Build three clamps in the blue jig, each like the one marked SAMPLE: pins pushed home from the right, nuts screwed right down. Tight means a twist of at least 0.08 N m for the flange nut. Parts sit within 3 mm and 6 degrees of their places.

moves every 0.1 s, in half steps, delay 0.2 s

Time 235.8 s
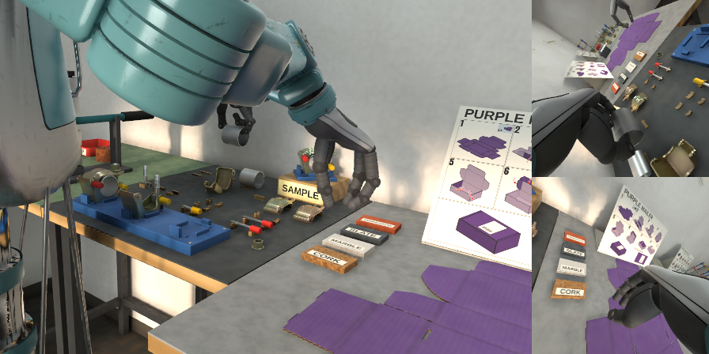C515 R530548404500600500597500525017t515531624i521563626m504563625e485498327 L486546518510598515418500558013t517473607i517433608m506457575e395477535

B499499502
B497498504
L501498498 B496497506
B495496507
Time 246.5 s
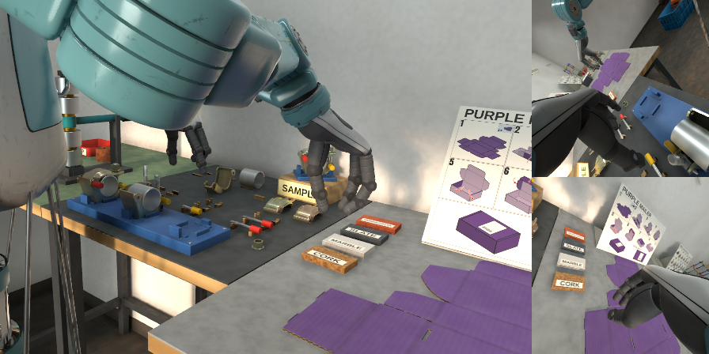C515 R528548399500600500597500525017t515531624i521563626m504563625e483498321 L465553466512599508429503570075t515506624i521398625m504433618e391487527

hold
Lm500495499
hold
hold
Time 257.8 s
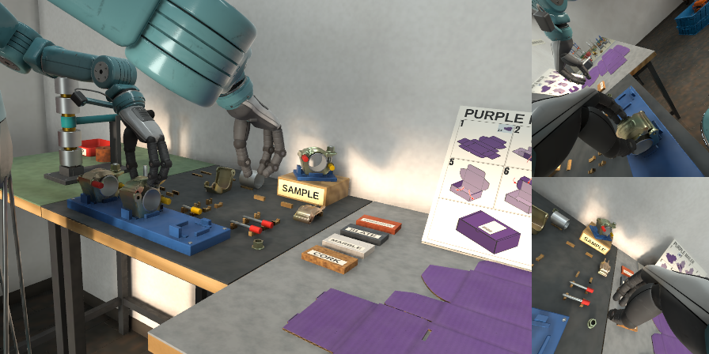C515 R499548443500600500582500557017t515531624i521563626m504563625e483498355 L443561465499600497416501554040t514481624i523427626m506426625e361502512

hold
hold
hold
Rt501496500i500504500m500504500 Lt501492499i500504499m500504499
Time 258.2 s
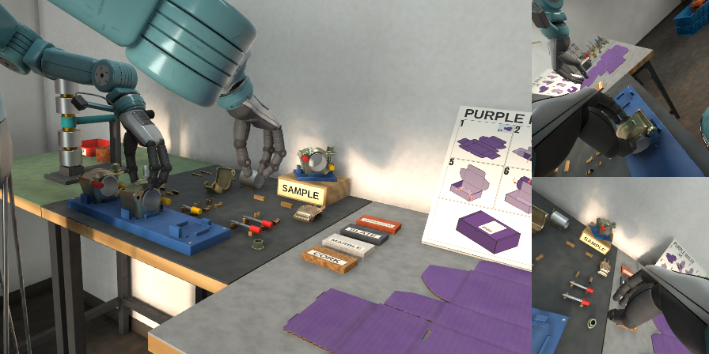C515 R499548443500600500582500557017t515531624i521563626m504563625e483498355 L443562465499600497417501555040t515481624i523427626m506426625e361503512

Lt499500500i500501500m500501500
Lt500501500i500499500m500499500
Rt500498500 Lt500501500i500498500m500498500
Lt500501500i500497500m500497500
Lt500502500i500497500m500497500
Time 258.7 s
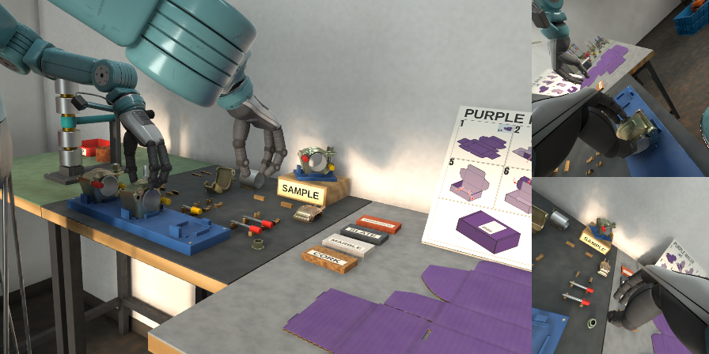C515 R499548443500600500582500557024t515527624i521567626m504567625e483498355 L443562464499600497417501555043t515484624i524426626m506425625e361503512

Lt500506500i500493500m500494500
Lt501505500
hold
hold
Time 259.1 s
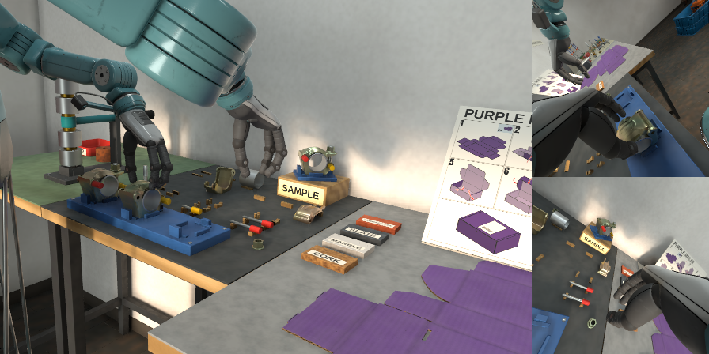C515 R499548443500600500582500557025t515527624i521567626m504567625e483498355 L443562464499600497417501555049t514486625i524422626m506422625e361503512

R504510507502498501500 L500492500
R511528519503496503500 L500478500
R520550534505494503500 L500470500
R527566548507494504500 L498470499
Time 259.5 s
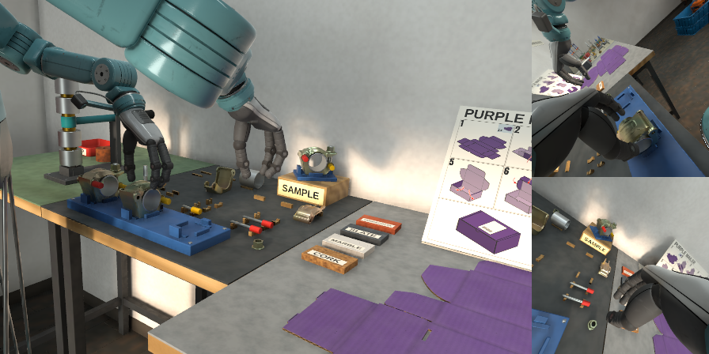C515 R500550444499600501582500557025t515527624i521567626m504567625e483498355 L443561464499600497417501555056t515489624i524417626m506418625e361502512

R528576553507492504500 L498478499
R528576553509492504500 L500490500
R525564546507492504500
R520548536506494502500
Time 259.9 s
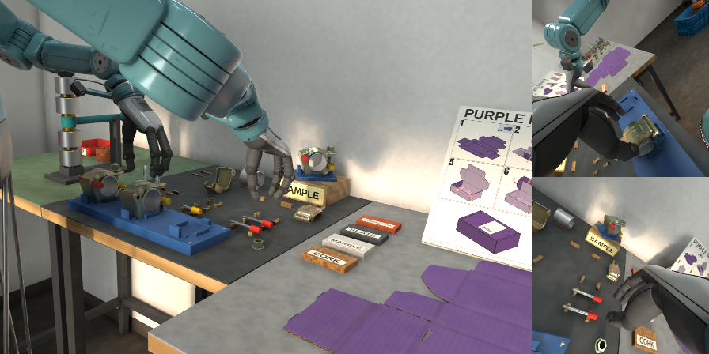C515 R505564454496600505579500562025t515527624i521567626m504567625e480503363 L443556464499600497416501555056t515489624i524417626m506418625e361500513

R513530522504496501500
hold
R501502502502500499500
hold
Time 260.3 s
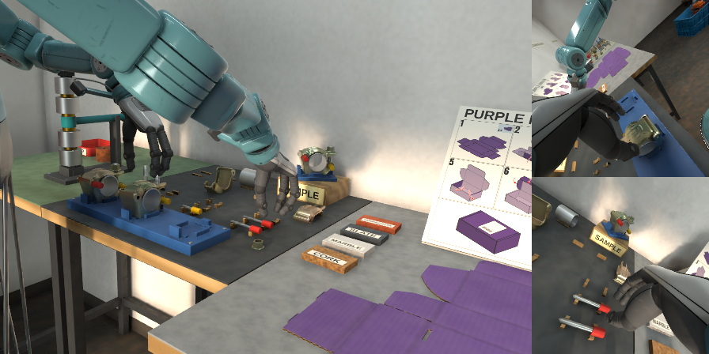C515 R508573460493599508576500565025t515527624i521567626m504567625e475505372 L443556464499600497416501555056t515489624i524417626m506418625e361500513

hold
R499516502
R497532503
R495536503
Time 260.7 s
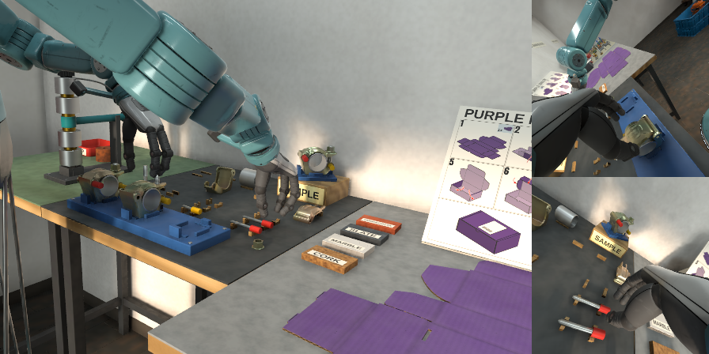C515 R508573461494599509576499565025t515527624i521567626m504567625e475505372 L443556464499600497416501555056t515489624i524417626m506418625e361500513

R497530503
R499518502
hold
hold
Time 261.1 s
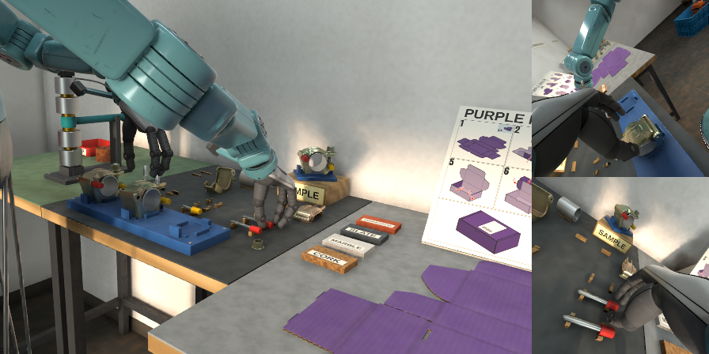C515 R508580461494599509576499565025t515527624i521567626m504567625e472507375 L443556464499600497416501555056t515489624i524417626m506418625e361500513

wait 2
Rt500505500i500497500m500497500
Ri501497500
Ri501497500
Rt500505500i500497500m500497500
Rt500506500i500497500m500497501
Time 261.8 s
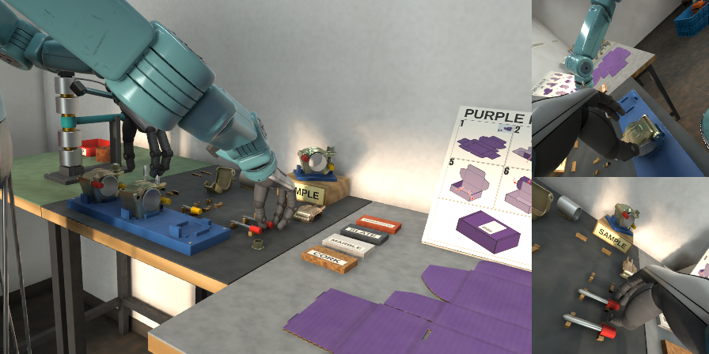C515 R508580461494599509576499565020t515530624i522565626m504565625e472507376 L443556464499600497416501555056t515489624i524417626m506418625e361500513

Rt499506500i500497500m500497501
Rt500507499i500496500m500496500
Rt500509498i500496499m500495499
Rt501510498i499495499m500495499
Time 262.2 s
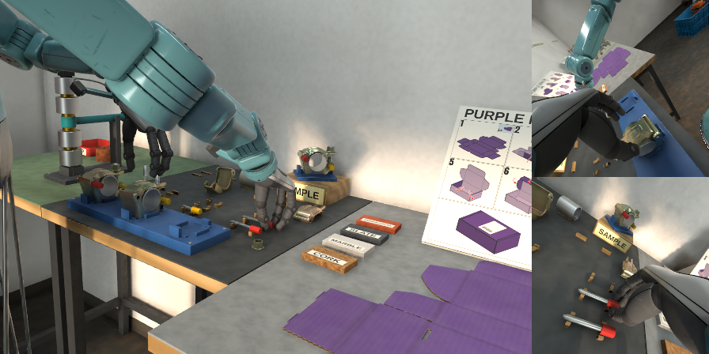C515 R508580461494599509576499564012t514535625i522562626m504562626e472507375 L443556464499600497416501555056t515489624i524417626m506418625e361500513

Rt501510497i499494498m500495498
Rt501510497m501495498
hold
Rt501510497
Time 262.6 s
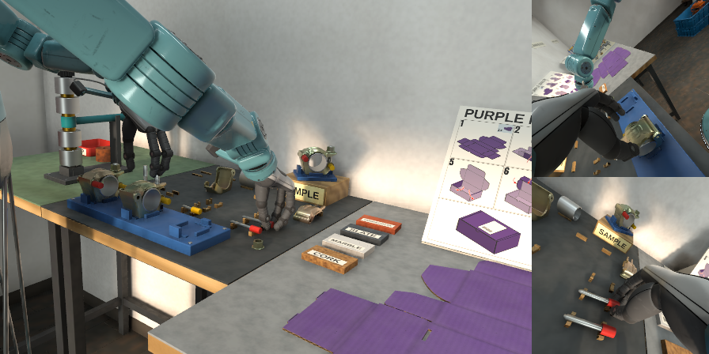C515 R508580461494599509576499565005t514538625i522560626m504556625e472507375 L443556464499600497416501555056t515489624i524417626m506418625e361500513

R500486500m500499500e511488497 L498500501498494493500t500493500i500505500m500505500
R498458499499500502500m499498500e522482485 L495502503493484480500
R477442492495500503500 L490502506487474464500i500505500m500505500
R443442481490498506500 L486502505483466452500t500496500i500505500m500505500
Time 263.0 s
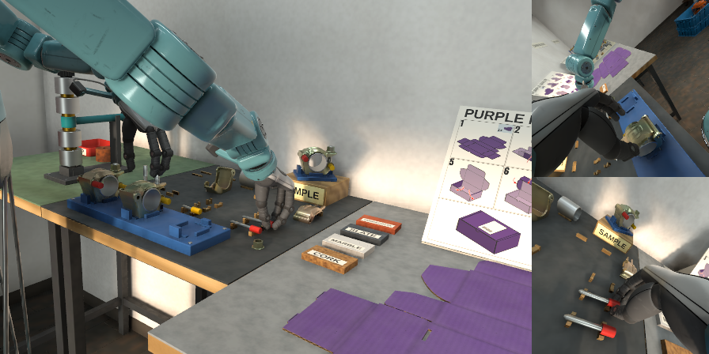C515 R508579461494599509576499564003t513539624i522560626m505553624e473506375 L443556464501600496416503554054t515488625i524418626m506419625e360500513

R419448471487498509500 L485502502483466454500t500496500i500506500m500505500
R406456465485498511500 L487504501487474464500i500506500m500505500
R400462464485498511500e510494476 L491502502491482477500t500496500i500506500m500505500
R400464464484496512500 Lt500496500i500506500m500505500
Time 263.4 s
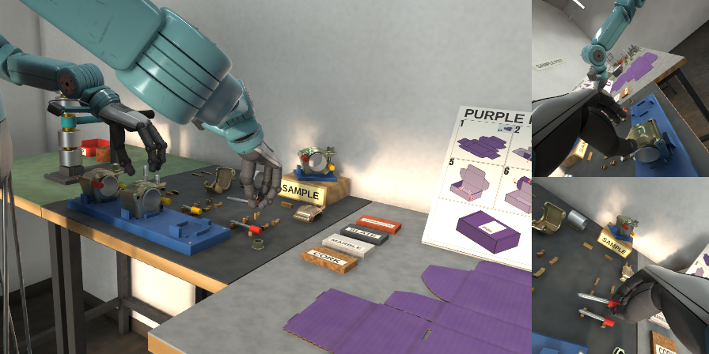C515 R497567458490599504576505565002t513539624i522561626m504552624e477504368 L442556465531594489411533532040t515481625i524425626m506426625e341507508

R400462464484496512500 Lt500496500i500506500m500505500
R400462464482498512500 Lt500495500i500506500m500505500
R410484466485498511500 Lt499495500i500506500m500505500
R426522475487498509500 Lt499495500i500506500m500505500
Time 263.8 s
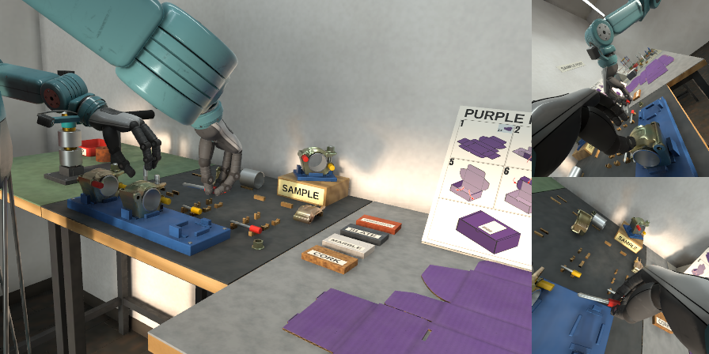C515 R476559449483598493574517565002t513539624i522561626m504552624e479504364 L441556465542590488413543524029t516477625i524433626m506432625e334511503

R451550483 Lt500495500i500506500m500505500
R479554493495500503500 Lt500495500i500506500m500505500
R494542498e494508500 Lt500495500m500505500
R500520500 Lt500495500m500504500
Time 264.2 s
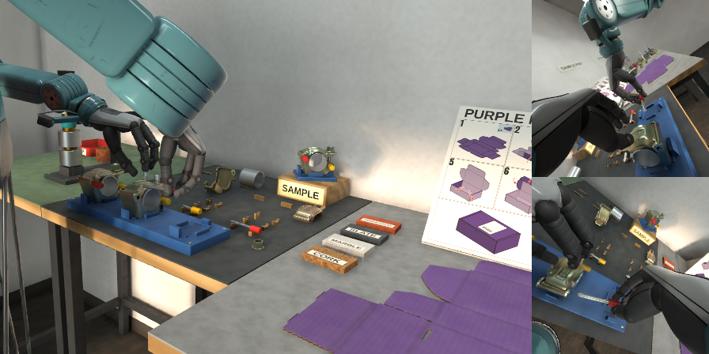C515 R461561443478596485572527564002t513539624i522561626m504552624e475508364 L441556465542590488413543524017t515471625i524440626m506438625e334511503

Lt500495500
R500500500 Lt500495499i500502499m500502499
Lt500497500i500500499m500501500
L500502500t500499500i500499500
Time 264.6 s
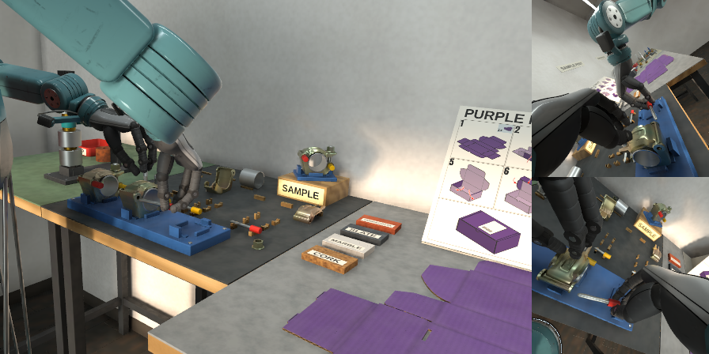C515 R460567443477596484572528564002t513539624i522561626m504552624e475509364 L441556465542590488413543524006t515465625i524444626m506443625e334511503

R498500499500506500500 L500510500501500498500
R494500498500512500500 L501520498
R494498500500514500500 L500524500
R494498500500514500500 L502520501
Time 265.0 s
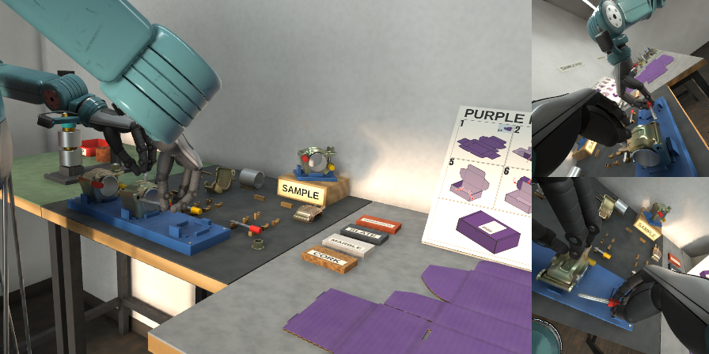C515 R460567443477596484573528563002t513539624i522561626m504552624e474509364 L441557465542590489413544524004t515463625i524444625m506444625e334512503

R494500500500512500500 L500516500500500500500
R494502500500510500500 L500512500
R493500502500506500500 Lt499506502
R492500506 Lt499508502
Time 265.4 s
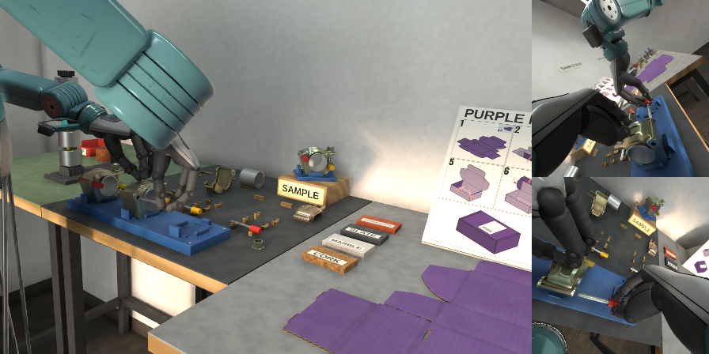C515 R459567443476596486578528556002t513539624i522561626m504552624e473510365 L442559465543590488414544524000t516459623i524443626m506444625e334513502

R492500508 Lt499509502
R492500506 Lt498510502
R495500503 Lt498510503
Lt498511503
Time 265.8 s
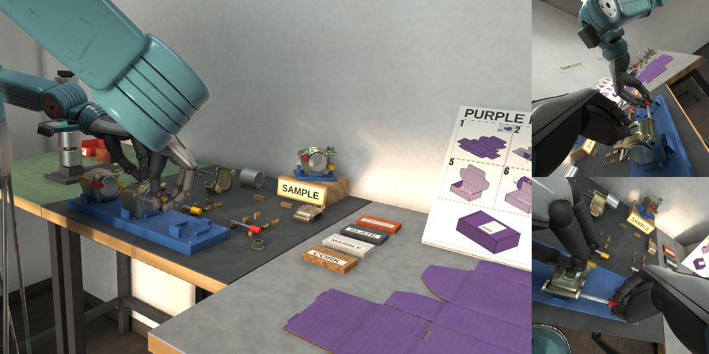C515 R457567444475596487580528553002t513539624i522561626m504552624e472511367 L442560465543589488414545524000t516458623i524443626m506444625e334513502

Rt503507498m501500499 Lt498511503
Rt505511496i499494498m501501499 Lt498512503
Rt505512496
Rt502499501i500498500m500498502 Lt498513503
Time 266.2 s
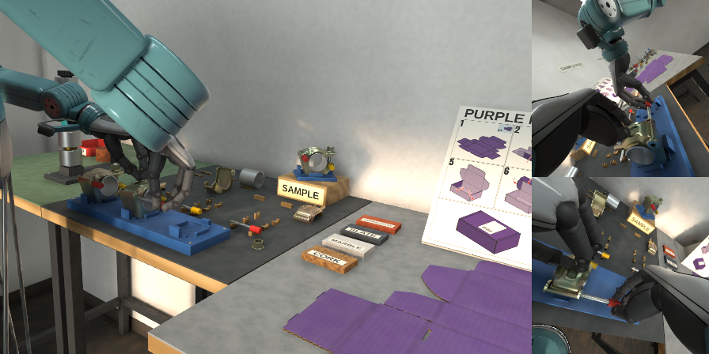C515 R457567444475596487580528553002t513540624i522561626m504553624e471511367 L442559465543589488414545524000t515459623i524443626m506444625e334513502

Rt502498501m500498502 Lt498513503
Rm500497501 Lt498514503
Rt502505498i499495498m500501499
Rt502510497i499493498m500500499 Lt498515503
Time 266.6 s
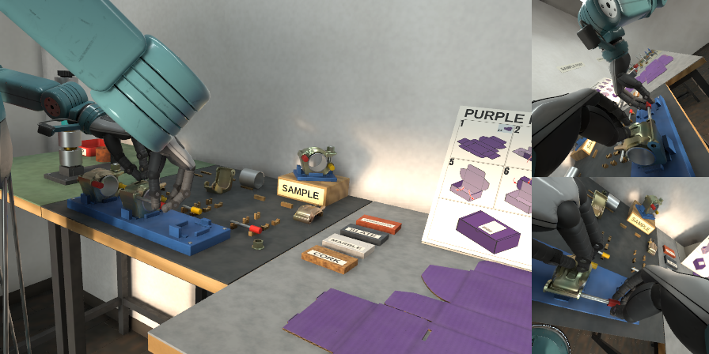C515 R456567444475596487580528553004t513538625i522562626m504553626e471511367 L442559465543589488414545524001t515460624i524443626m506444625e334513502

Rt502513495i499491497m500499498
R495500503t502512496 Lt498516503
R489500501
R485500502t502510497 Lt498516503
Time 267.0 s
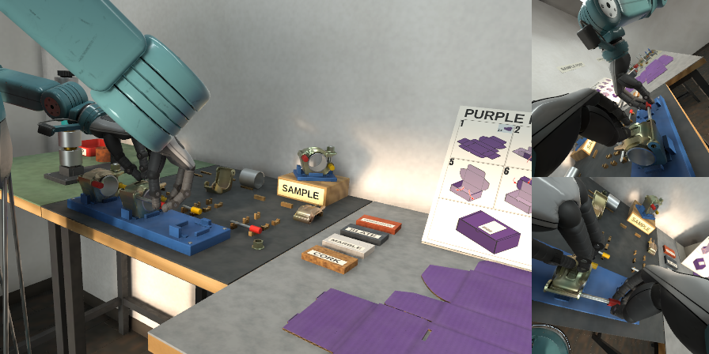C515 R456567444475596487580528553002t514540624i521562626m504553625e471511367 L442559465543589488414545524001t515460624i524443626m506444625e334513502

R484500506m500497499 L499514504t498516503
R481498511
R480498513 Lt498516503
R482500512
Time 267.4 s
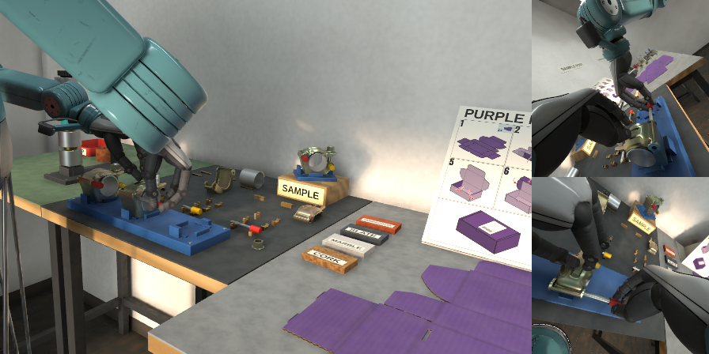C515 R455567444475596487580528553002t513541624i521562626m504554625e471512368 L442559465543589488414545524003t515462624i524443626m506444625e335513502

R487500509
R490500508
hold
Lt498515502
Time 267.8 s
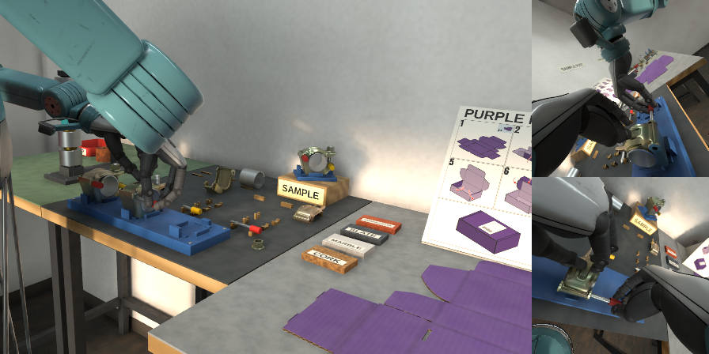C515 R452567446475596487581528553002t513541624i521562626m503553625e469513369 L442559465543589488414545524004t515463625i524443626m506444625e335513502

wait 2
R492498508
R488498513
R481498518
R474498520
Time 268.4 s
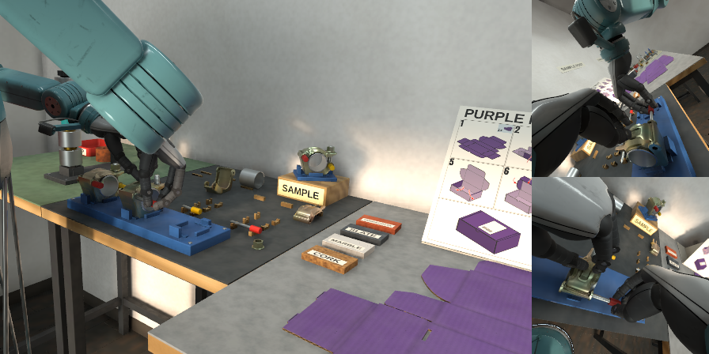C515 R452567446475596487580528553002t513541624i521562626m503553625e469513370 L442559465543589488414545524004t515463624i524443626m506444625e335513502

R470498521
R470498521 Lt498514503
R470498521 L498516501
R472498520
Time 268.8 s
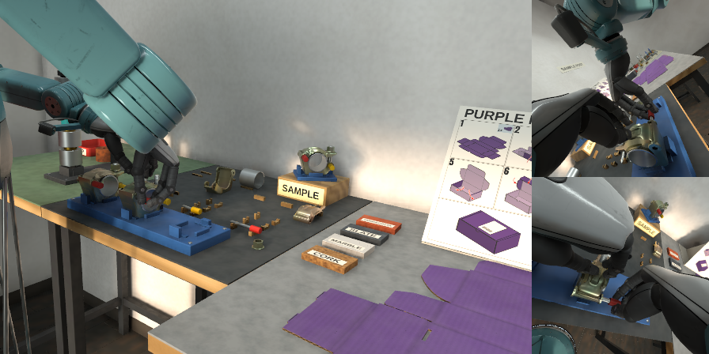C515 R448567449476596487581528552002t513541624i521562626m503553625e467513373 L442559465543589488414545524004t515463624i524443626m506444625e335513502

R477498517
R482498512 Lt498512502
R495500505 L497518505
R499502502t502508497m501496498
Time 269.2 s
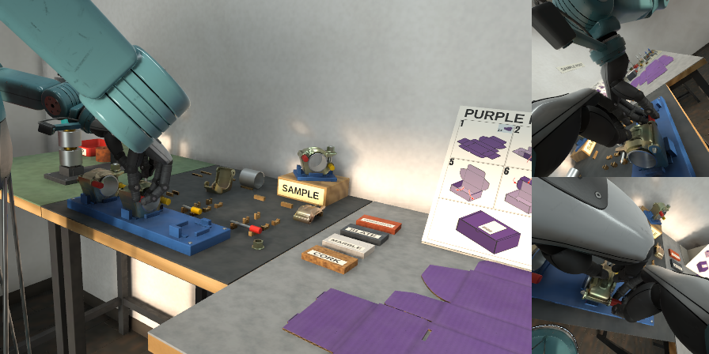C515 R445566451476596487581527552002t512541624i521562626m503554625e465514377 L442558464543589488414545524005t515464625i524443626m506444625e335513502

R502502501 Lt498512502
R502502501e507494498 L497516505t498512502
hold
hold
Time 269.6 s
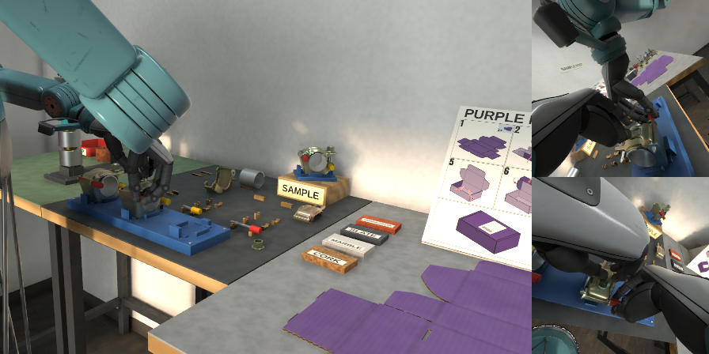C515 R445567451475596487580528553002t513541624i521562626m504553624e465514376 L442559465543589488414545524004t515463624i524443626m506444625e335513502

Rt501506498i499492497m501499499
Rt501507498m501498499
Rt501508497i499491497
Rt500504499i500495499m500499500 Lt497513502
Rt500501500i500500501m499500500
Rt500499500i500501500m500501500
Rt500498500i500501500m500502500
Rt500498500i500502499m500503500
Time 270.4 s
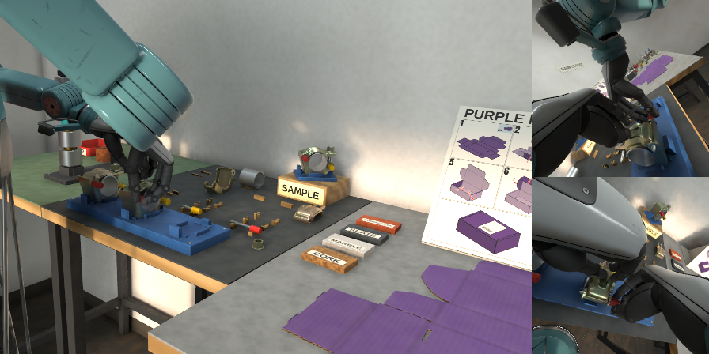C515 R445567451475596487580528553004t513539624i522564627m504554624e466513376 L442559465543589488414545524003t516462624i524443626m506444625e335513502

Rt500497500i500503500m500503500
Rt501493500i499504499m500508500 Lt496513503
Ri499502499m500509500
R502500501t502495500i500498499m500509501
Ri500496500m500503501
R510492494m500499501 L497500505499498502500
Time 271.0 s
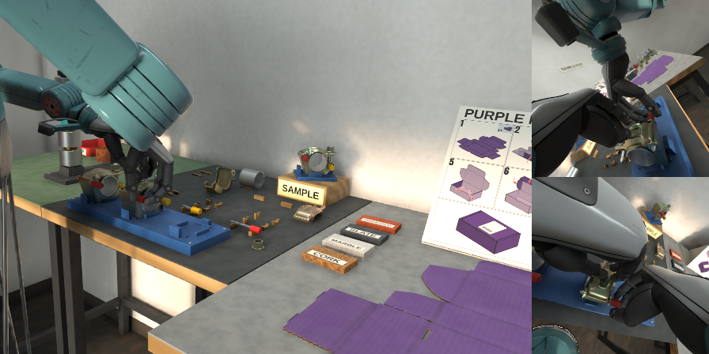C515 R445567451475596487580528553016t514533624i521567625m504561624e466513376 L442559465543589488414545524003t515462624i524443626m506444625e335513502

R525478484 L494476507499494504500
R542458474i500498500 L497464503498478508500t497511502
R554438466501500498500 L501470496495452513500t500499500e486558428
R568442462503500495500 L501486496489430520500t502491498
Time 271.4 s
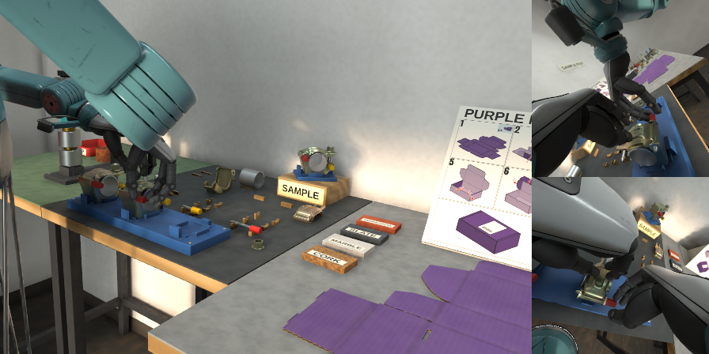C515 R447565450475596488580528553017t515531624i521564626m504564625e468513374 L441557465542590488413544522012t513471626i524443626m506444625e334512502

R587464459504500491500 L502494501488420522500t503490498
R600482458505500489500 L504498501488420522500t502492498
R604488457505498489500e535466428 L504500499488420522500
R603490454507498489500e529464429 L502500499488420524500e578536396
